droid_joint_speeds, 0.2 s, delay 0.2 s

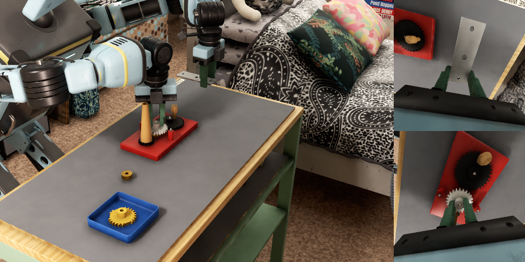R joints 139 7 -94 83 -76 90 -52, 518 25 873, 0 0 -100, 80 60 0, 19. L joints 146 42 -98 91 -75 96 -132, 561 247 921, -1 0 -100, 1 100 0, 39. Torso joints 267. Base. Camera 1229 -1043 1592, -41 76 -50, 87 49 2

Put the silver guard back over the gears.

[-0.03, 0.00, -0.02, 0.01, -0.03, -0.03, 0.01, 1.00, 0.00, 0.00, 0.00, 0.00, 0.00, 0.00, 0.00, 0.73, 0.000, 0.000, 0.000, 0.00]
